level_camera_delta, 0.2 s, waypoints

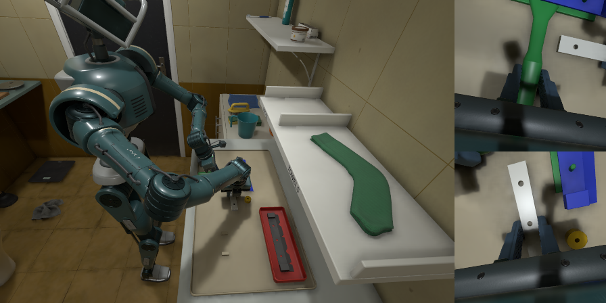R 59 684 563, -4 95 30, 99 0 12, 23. L -9 681 675, 41 91 5, 10 1 -100, 26. Base. Camera 704, 3 63 77, 100 -5 0

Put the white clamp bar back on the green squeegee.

R500485500500500500477 L500500500500500500474
